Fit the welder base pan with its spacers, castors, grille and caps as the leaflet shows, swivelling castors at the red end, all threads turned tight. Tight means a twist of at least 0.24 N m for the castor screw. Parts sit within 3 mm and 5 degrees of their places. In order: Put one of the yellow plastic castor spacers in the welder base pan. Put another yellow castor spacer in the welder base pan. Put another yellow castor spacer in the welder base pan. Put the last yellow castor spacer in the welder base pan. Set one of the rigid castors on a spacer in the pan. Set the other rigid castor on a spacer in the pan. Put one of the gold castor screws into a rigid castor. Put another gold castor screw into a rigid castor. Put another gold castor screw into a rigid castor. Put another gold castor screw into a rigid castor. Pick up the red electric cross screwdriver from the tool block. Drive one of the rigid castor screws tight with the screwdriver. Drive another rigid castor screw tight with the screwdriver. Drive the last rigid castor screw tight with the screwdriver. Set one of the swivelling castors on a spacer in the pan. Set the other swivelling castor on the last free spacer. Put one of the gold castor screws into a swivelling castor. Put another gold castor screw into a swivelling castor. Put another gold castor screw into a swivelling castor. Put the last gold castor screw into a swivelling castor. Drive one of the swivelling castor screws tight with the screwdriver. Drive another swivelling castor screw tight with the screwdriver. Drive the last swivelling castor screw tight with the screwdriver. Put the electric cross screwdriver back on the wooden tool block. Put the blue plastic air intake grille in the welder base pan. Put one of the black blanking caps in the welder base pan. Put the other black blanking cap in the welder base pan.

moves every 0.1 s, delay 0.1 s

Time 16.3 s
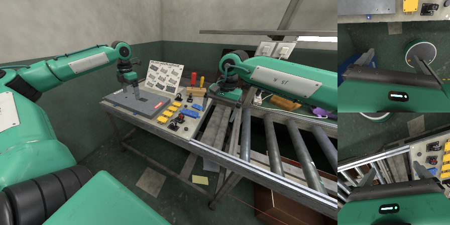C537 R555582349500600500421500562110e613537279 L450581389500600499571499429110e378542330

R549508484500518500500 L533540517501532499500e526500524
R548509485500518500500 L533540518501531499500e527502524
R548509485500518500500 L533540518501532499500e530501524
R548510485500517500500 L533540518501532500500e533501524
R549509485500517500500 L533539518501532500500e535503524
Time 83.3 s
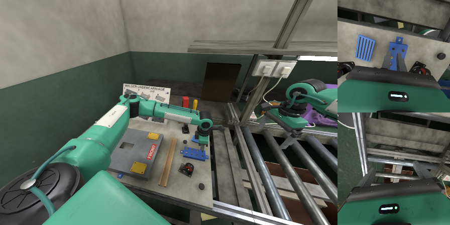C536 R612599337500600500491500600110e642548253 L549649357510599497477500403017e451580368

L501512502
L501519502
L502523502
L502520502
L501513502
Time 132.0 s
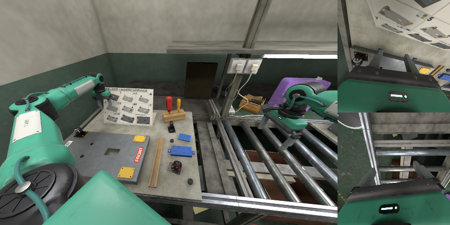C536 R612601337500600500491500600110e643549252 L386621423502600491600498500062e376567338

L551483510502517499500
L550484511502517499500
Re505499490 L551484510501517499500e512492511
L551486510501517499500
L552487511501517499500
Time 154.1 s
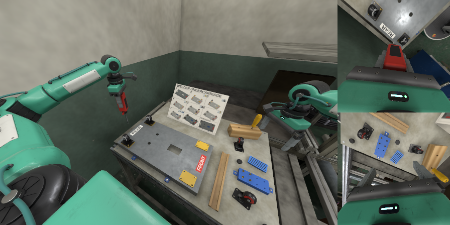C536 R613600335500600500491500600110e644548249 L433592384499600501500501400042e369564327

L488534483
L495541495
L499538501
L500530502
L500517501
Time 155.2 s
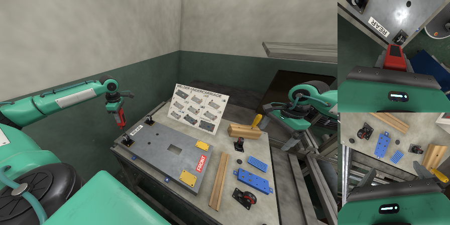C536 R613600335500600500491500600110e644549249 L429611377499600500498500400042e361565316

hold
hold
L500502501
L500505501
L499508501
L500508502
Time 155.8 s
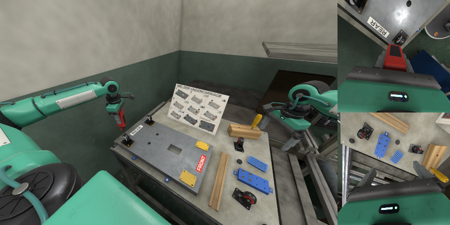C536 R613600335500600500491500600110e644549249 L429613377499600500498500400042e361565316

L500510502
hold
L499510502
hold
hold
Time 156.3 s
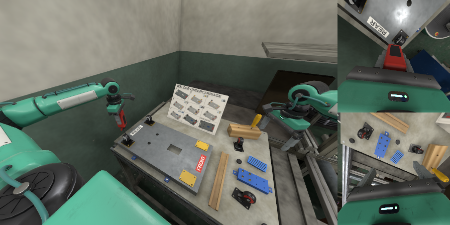C536 R613600335500600500491500600110e644549250 L429614378498600500499500400042e361565317

hold
hold
L499510502
hold
hold
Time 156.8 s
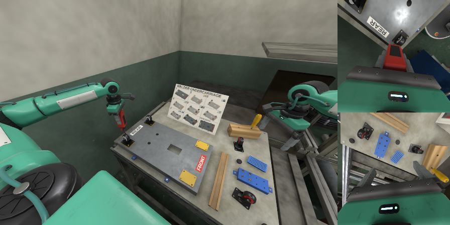C536 R613600335500600500491500600110e644549250 L429614378499600500499500400042e361565316

hold
hold
hold
hold
L499510501
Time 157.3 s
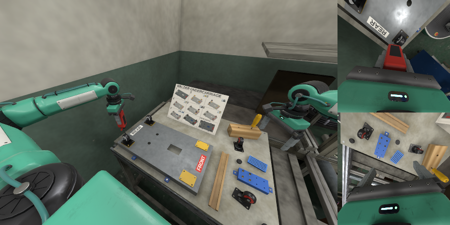C536 R613600335500600500491500600110e644549250 L429615378499600500499500400042e361565316

hold
hold
hold
L499510502
hold
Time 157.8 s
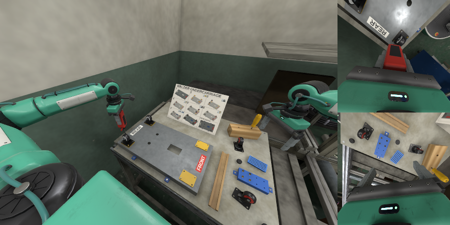C536 R613600335500600500491500600110e644549250 L429615377499600500499500400042e361565316

hold
hold
hold
hold
hold
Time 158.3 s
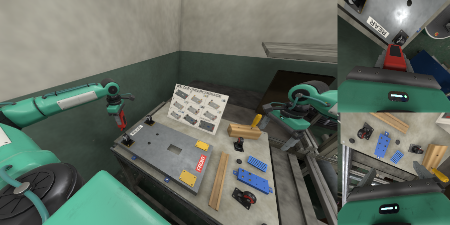C536 R613600335500600500491500600110e644549250 L429615377499600500499500400042e361565316

L500510502
hold
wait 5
L499504501500500500500
L499497501500498500500
L499483502500498500500
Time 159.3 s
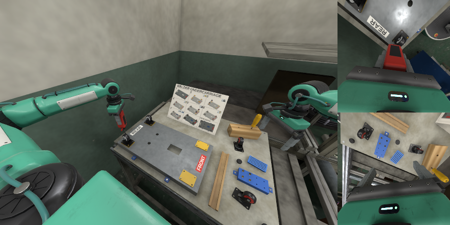C536 R613600335500600500491500600110e644549250 L429615377499600500501500400042e361565316

L500467501
L501455500
L501452498
L507459486499501500500
L514474473500502500500
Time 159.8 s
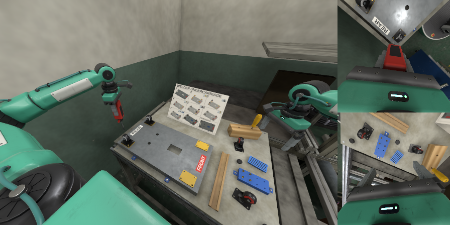C536 R613600335500600500491500600110e644548249 L429595376499600501503501400042e362564317

L518497464500503500500
L517517465499503500500
L510534479499502500500
L504541493
L500539501
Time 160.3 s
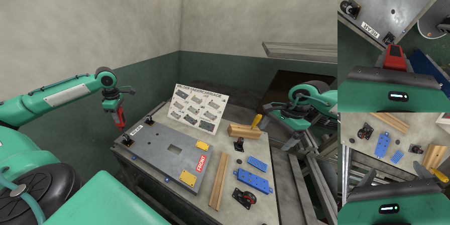C536 R613600335500600500491500600110e644549249 L437600361498600501498501400042e361564315

L499531501
L499517501
hold
L500501502
hold
L500502501
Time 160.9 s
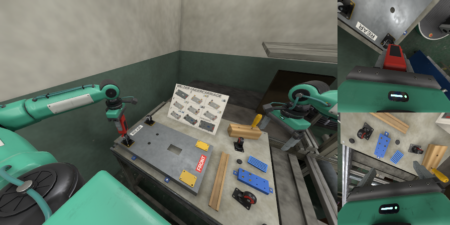C536 R613600335500600500491500600110e644549249 L437611361498600500498500400042e359564312

L500505501
L499509501
L499507501
hold
L500501501
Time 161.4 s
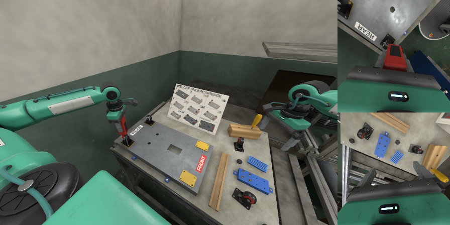C536 R613600335500600500491500600110e644549249 L437613361499600500498500400042e359564312

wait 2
L500503501
L500506501
L499508501
L499509502
L499510502
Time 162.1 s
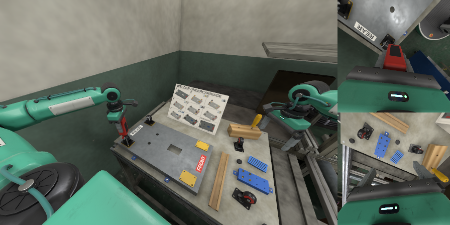C536 R613600335500600500491500600110e644549249 L437614361498600500498500400042e359564312

hold
hold
L499509502
hold
hold
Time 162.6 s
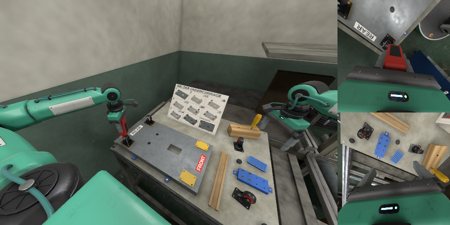C536 R613600335500600500491500600110e644549250 L436614362498600500498500400042e359564313

L499509502
hold
hold
hold
hold
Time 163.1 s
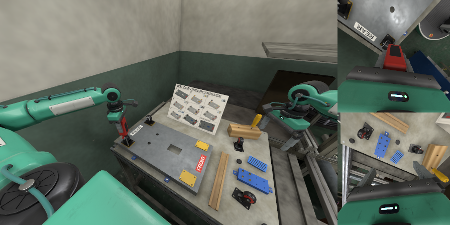C536 R613600335500600500491500600110e644549250 L436614362498600500498500400042e359564313

hold
hold
L499509501
hold
hold
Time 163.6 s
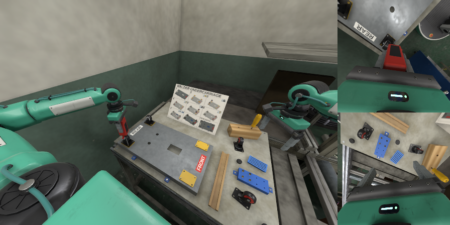C536 R613600335500600500491500600110e644549250 L436614362498600500498500400042e359564313

L499509502
hold
hold
hold
L499509502
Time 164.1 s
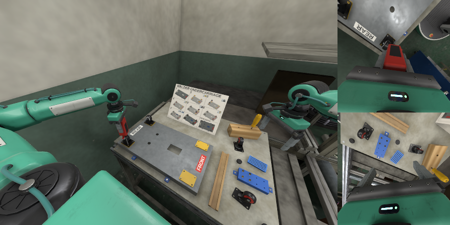C536 R613600335500600500491500600110e644549250 L436615362498600500498500400042e359564313

hold
hold
hold
hold
L499509501
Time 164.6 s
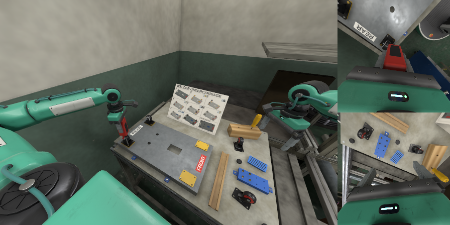C536 R613600335500600500491500600110e644549250 L436615362498600500498500400042e359564313

hold
L499509502
hold
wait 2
R501511510500513500500 L499504502500500500500
R502522519500527500500 L499497501500498500500
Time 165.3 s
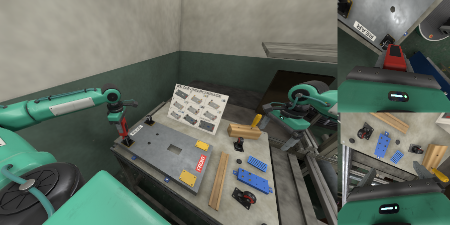C536 R613600335500600500491500600110e644549250 L436615362499600500500500400042e359564313

R502528523500533500500 L499484502500498500500
R502528522500534500460e494508514 L500467501
R503527521500534500500e493508515 L501455500
R503528521500534500500e493509513 L502450500
R503528522500534499500 L510455499499501500500
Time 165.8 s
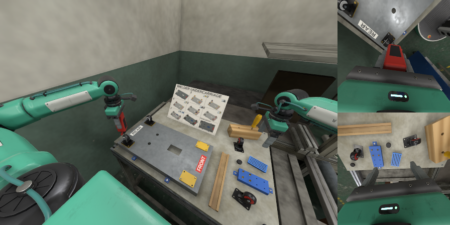C536 R614613345500600500545500589083e640554258 L437604361499600501503501400042e360564313

R502528522500534499500 L520463497499503500500
R502527522501534499500 L525476496
R502528521501534500500 L524486496500502500500
R502527522501534500500 L515494497
R502527522500534499500
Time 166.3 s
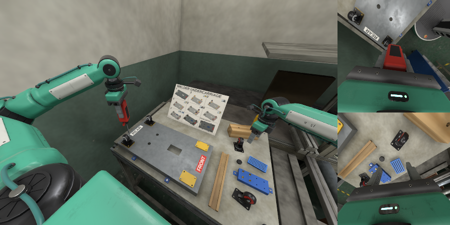C536 R615627356500600500588500547070e634561267 L446587359498600500499500400042e366564324

R502527522500534499500
R501527522500534499500 L499501502
R502527522500533500500
R502526520501531500500
R502517513501519499500
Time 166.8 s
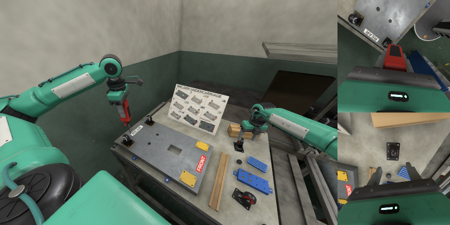C536 R617640366499600499599501487070e624569277 L447586358499600501499501400042e367564325

R501507506500507499500
R500501502
hold
hold
hold
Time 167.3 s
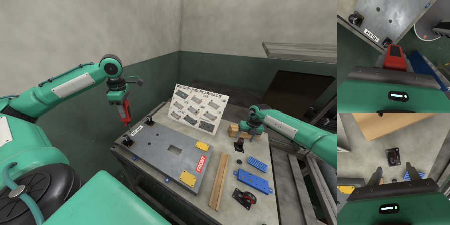C536 R617644369500600500595500470070e621572280 L447586358499600501499501400042e367564325

R500502502
R500503503
R499504503
hold
R500502502
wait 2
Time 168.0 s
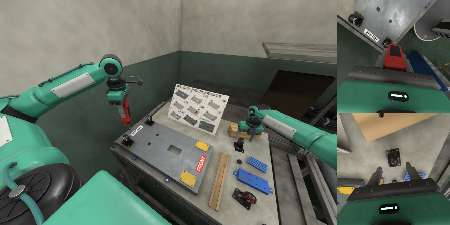C536 R617645370500600500595500470070e620573280 L447586358499600501499501400042e367564325

R500508500
R499519499
R499529499
R499534500
R499535500
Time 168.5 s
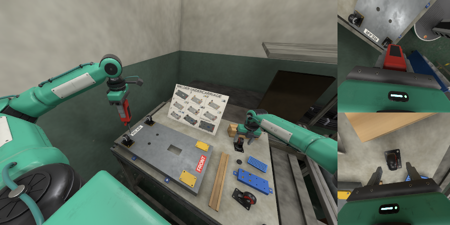C536 R617653369500600500595500470070e619576281 L447586358499600501499501400042e367564325

R499532501
R499524501
R500512502501500499500
R501503501501500499472
hold
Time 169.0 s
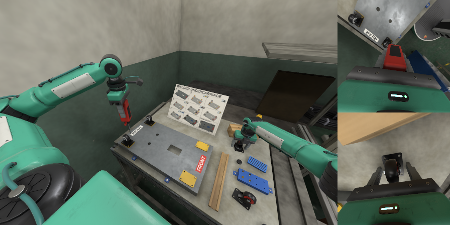C536 R617664370500600501595500470069e617583282 L447586358499600501499501400042e368564326

R502504501
hold
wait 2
R501493501
R499482501499498500500
R487472501500488500500
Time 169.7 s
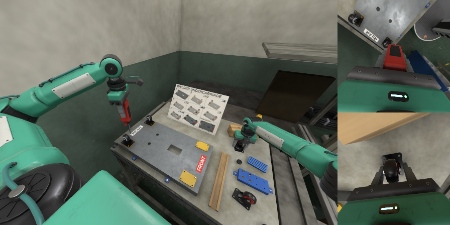C536 R617663369500600500595500470053e618583281 L447586358499600500499500400042e368564325

R472471499500478500500
R460477498500473500500
R453486497499473500500e500484502
R449492497499474501500
R448492497499474501500
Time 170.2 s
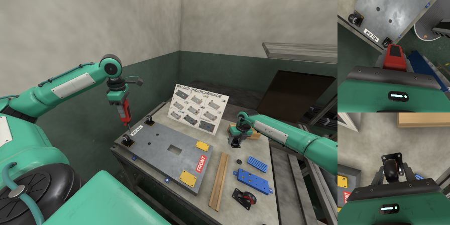C536 R602651368501600501600499506053e620574281 L447586358499600501499501400042e367564325

R448492496500473500500
R448492497500473500500
R448492497500474501500
R448492497499474501500
R448492497500473500500
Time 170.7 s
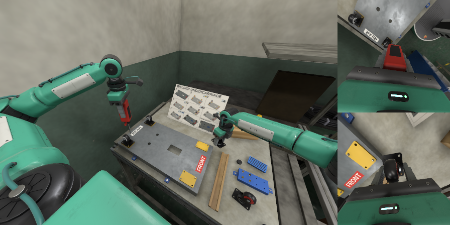C536 R575647365500600501586500551053e614571285 L447587358499600500499500400042e367564325

R451496497500473500500
R463507498500475500500
R479517499499479501500
R492515500499488501500
R497507501
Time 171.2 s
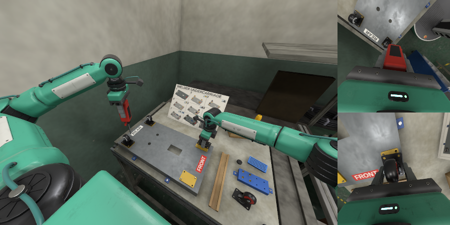C536 R555648363500600500555500584053e606572290 L448587358499600501499501400042e368564325

hold
hold
hold
hold
hold
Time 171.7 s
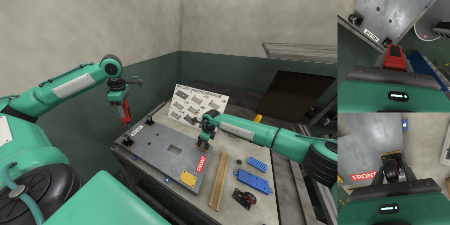C536 R554649363500600500552500585053e605573291 L447587358499600501499501400042e368564325

R500503502500499500500
R500505502
R500507502
R500507501
R500507501
R500507501
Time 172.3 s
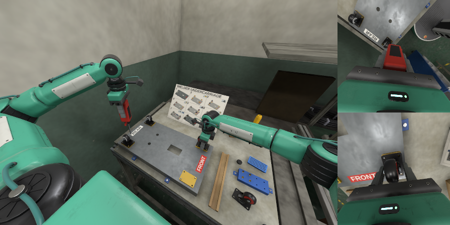C536 R554651363500600500551500586053e605574291 L447587358499600501499500400042e368564325

R500507501
R500507501
R500501501
hold
hold
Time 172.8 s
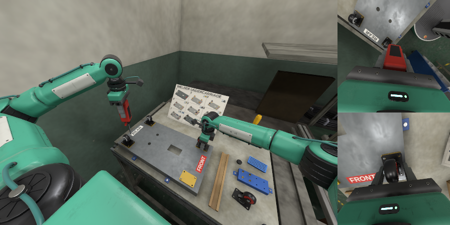C536 R554653364500600500551500586053e605575291 L448587358499600501499501400042e368564326

hold
hold
hold
R499502501500500500513
hold
hold
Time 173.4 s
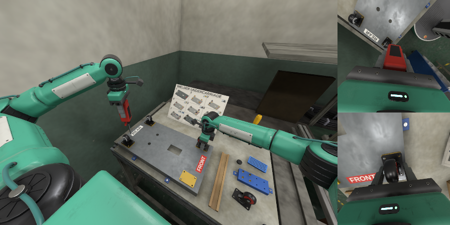C536 R554653363500600500551500586063e605575291 L447587358499600501499500400042e368564325

R500501502
R500500502
R500491501
R500479501
R500466502
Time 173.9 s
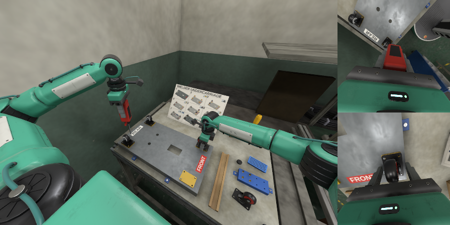C536 R553651363500600500551500586066e605574291 L447587358499600500499500400042e368564325

R499459501
R503455495500502499500
R508458486500505500500
R514473473500506500500
R519491461499505500504
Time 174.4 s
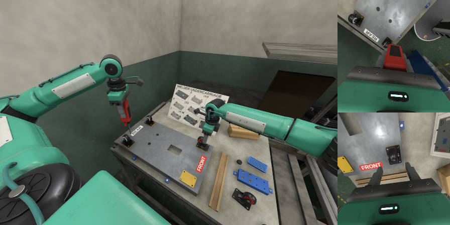C536 R555630360500600501554499584066e610562288 L447587358499600500499500400042e368564325

R522504455499505500500
R523509454499505500500
R523511453499505500500
R523511453499505500500
R523511453499505500500e533497460
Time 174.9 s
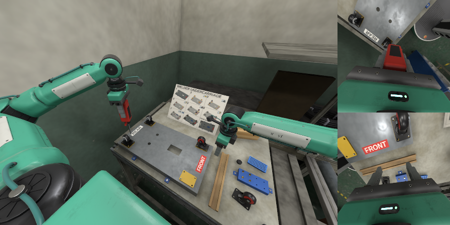C536 R566630338500600501561499579070e629559273 L447587358499600500499500400042e367564325

R523510453499505500500
R523510454499505500500
R523510455499505500500
R523512454499505501500
R522513455499505500500
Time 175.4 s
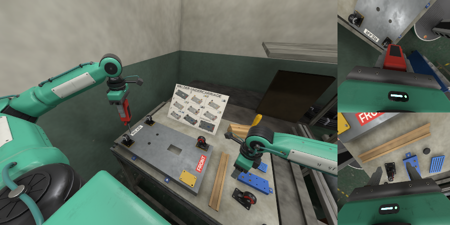C536 R578634313500600501568499573070e644559252 L447586358499600500499500400042e368564326

R516519466499504500500
R510525479499504500500e509510478
R504520492e504506490
hold
hold
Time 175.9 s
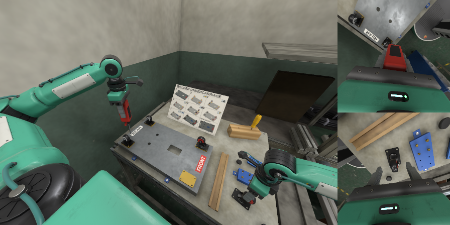C536 R586644298500600500573500568070e650564238 L447587359499600501499501400042e367564325

hold
R500501501
R500501501
R500506501
R500517500500498500500
R500528500500496500500
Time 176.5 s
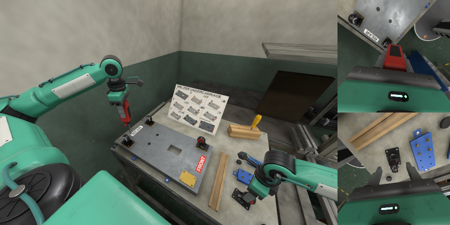C536 R586645298500600500573500568070e650564238 L447587359499600501499501400042e367564325

R500534500
R500536500
R500535501
R499528501
R499516501e499505501
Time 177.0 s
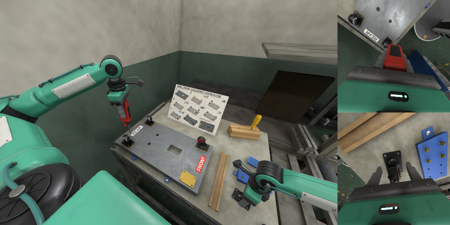C536 R586659297500600500571500570070e649574240 L447587359499600501499501400042e367564325

hold
hold
R500502501500500500472
hold
hold
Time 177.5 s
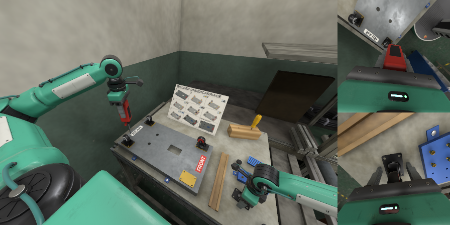C536 R586664298500600500571500570068e649574241 L447587359499600501499501400042e367564326

hold
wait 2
R500492501
R498481502
R486472505500498500500
R473471509500496500500
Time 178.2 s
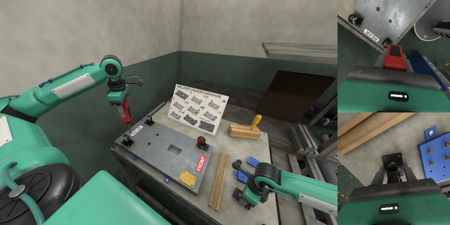C536 R586662297500600500571500570053e649573240 L447587359499600500499500400042e367564325

R460477513499495500500
R453485515499495499500e481493540
R450491515500495500500
R451492515500495500500
R451491515500495500500
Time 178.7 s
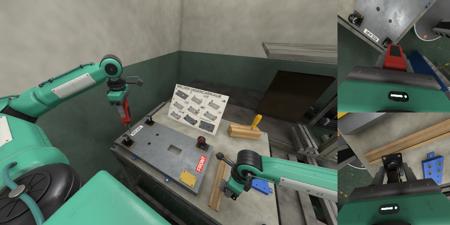C536 R566650303501600500565500576053e641569258 L447586358499600500499500400042e367564325

R450491516500495500500
R450491516500495501500e468497536
R450492515500495501500
R450492515501495500500
R452494514500495500500
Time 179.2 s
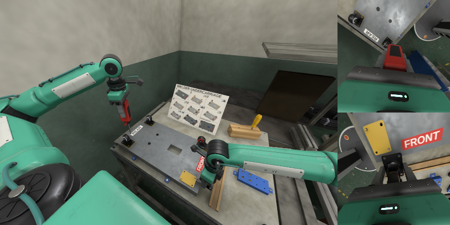C536 R540645310500600500558500582053e624568278 L447586358499600500499500400042e368564326

R464506511500495500500
R477517508500496501500
R490515504500497501500
R498506502500499500500
hold
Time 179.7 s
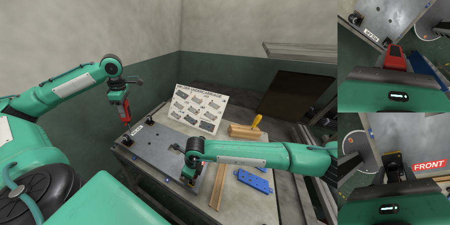C536 R524648314500600500551500586053e610572288 L448586358499600500499500400042e368564326

R500501501
hold
R499503501
R499505501
R499507501
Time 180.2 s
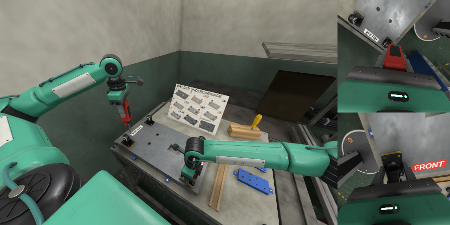C536 R524648314500600500551500586053e610572288 L448586358499600501499501400042e368564326

R500507501
R500507501
R500506501
R499506501
R499506501
